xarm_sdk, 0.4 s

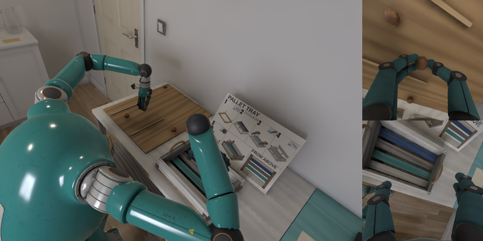R 411 -311 1049, 36 -7 -93, 41 -88 23, 126, tips 0 -75 146, 12 74 147, -12 74 147. L 526 261 892, -1 0 -100, 91 42 -1, 17, tips 0 17 145, 12 -16 146, -12 -18 146. Base. Camera -51 -575 1683, 55 51 -66, 74 -67 10
right.set_servo_cartesian([410.6, -311.5, 1049.0, 166.2, -16.9, 29.0])
right.set_gripper_position(850)
right.move_thumb(0.0, -74.9, 145.6)
right.move_index(11.5, 73.7, 146.7)
right.move_middle(-11.5, 73.7, 146.7)
left.set_servo_cartesian([526.5, 261.0, 892.2, -179.6, -0.4, 114.8])
left.set_gripper_position(116)
left.move_thumb(0.0, 17.1, 144.8)
left.move_index(11.5, -16.4, 145.8)
left.move_middle(-11.5, -18.1, 146.2)
base.move(0.0, 0.0, 0.0)

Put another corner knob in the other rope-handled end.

right.set_servo_cartesian([414.8, -301.3, 1051.0, 166.4, -16.4, 29.5])
right.set_gripper_position(836)
right.move_thumb(0.0, -67.9, 145.6)
right.move_index(11.5, 66.7, 146.7)
right.move_middle(-11.5, 66.7, 146.7)
left.set_servo_cartesian([524.4, 261.8, 895.3, -180.1, -0.2, 115.3])
left.set_gripper_position(19)
left.move_thumb(0.0, 2.2, 138.9)
left.move_index(11.5, -5.9, 141.9)
left.move_middle(-11.5, -5.7, 142.0)
base.move(0.4, 0.0, 0.0)
